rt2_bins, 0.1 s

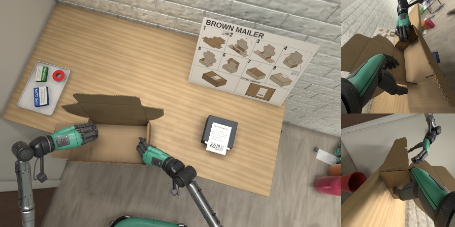R 613 38 887, 64 26 -72, -15 97 21, 9, tips 20 42 122, 21 64 124, 5 68 124, -13 67 122, -28 89 109. L 605 283 948, 38 -11 -92, -28 93 -23, 73, tips 14 0 125, 21 -89 126, 4 -88 125, -12 -91 122, -27 -93 108. Base. Camera 504 -63 1874, 25 4 -97, 15 -99 0

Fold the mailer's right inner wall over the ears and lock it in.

0 128 128 128 128 128 128 255 128 128 128 128 128 128 128 128 128 128 128 128 128 128 128 125 127 130 131 135 143 0 128 128 128 128 124 128 128 123 128 128 126 128 127 126 126 128 128 128
